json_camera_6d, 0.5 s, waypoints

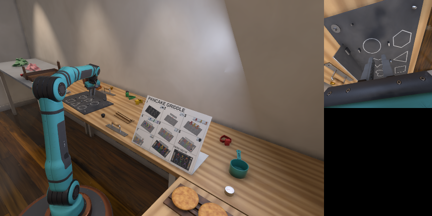R -577 -114 1565, -26 76 59, -65 31 -69, 20. Base. Camera 695, 3 -90 -43
{"arm": {"position": [-0.577, -0.114, 1.565], "rotation": [0.712, 0.563, -0.419, -0.653, 0.314, -0.689], "gripper": 0.020}, "base": [0.000, 0.000, 0.000]}

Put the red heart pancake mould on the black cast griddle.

{"arm": {"position": [-0.577, -0.115, 1.566], "rotation": [0.713, 0.561, -0.420, -0.653, 0.314, -0.689], "gripper": 0.020}, "base": [0.032, -0.034, -0.001]}
